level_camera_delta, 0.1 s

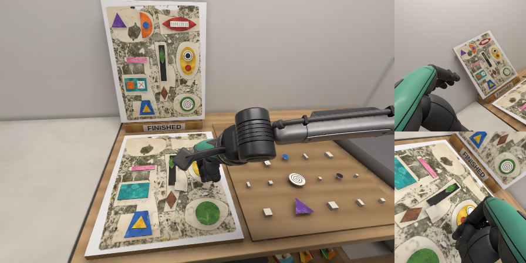R 28 350 298, 0 100 -1, -41 1 91, 0, tips 21 44 80, 18 48 125, 6 44 74, -10 40 66, -22 38 60. L -401 121 130, 37 75 56, -15 64 -76, 96, tips 15 12 123, 21 -106 124, 4 -106 125, -13 -107 122, -28 -104 102. Base. Head -9 26. Camera 424, 2 58 81, 100 -3 0

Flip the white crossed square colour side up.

R487501503500500500500t500500500i499500500m500500501r500500500l500500500 L500500500 B500500500
